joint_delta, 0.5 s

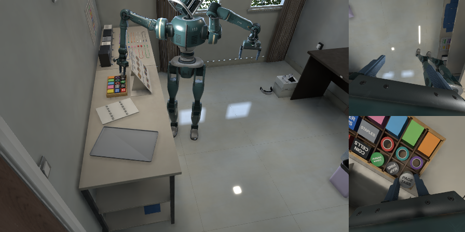R joints 29 113 -101 107 -98 7 30, 134 -594 880, 20 -11 -97, -45 -89 0, 38. L joints 140 -10 110 108 44 71 99, 314 475 1216, 0 0 -100, 0 -100 0, 110. Torso joints 502. Base. Camera 1832 160 1984, -73 -11 -68, -15 99 0

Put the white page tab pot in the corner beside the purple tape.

R532460461467440498556490 B500500500
